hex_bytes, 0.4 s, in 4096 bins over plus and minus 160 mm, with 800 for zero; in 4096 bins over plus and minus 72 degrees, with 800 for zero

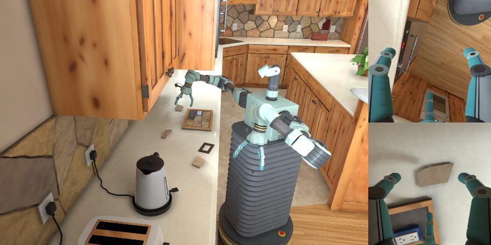R -4 812 2047, -26 95 19, 73 6 68, 128, tips 0 -72 147, 62 36 147, -62 36 147. L 335 743 1124, -14 98 -11, 66 18 73, 142, tips 0 82 147, 71 -41 147, -71 -41 147. Base. Camera 891, 0 44 90, 100 -1 0

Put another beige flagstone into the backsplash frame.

91988E8FB7F47F287418B800800800800800800800800800800800800800800800000800800800800800800800800800800800800
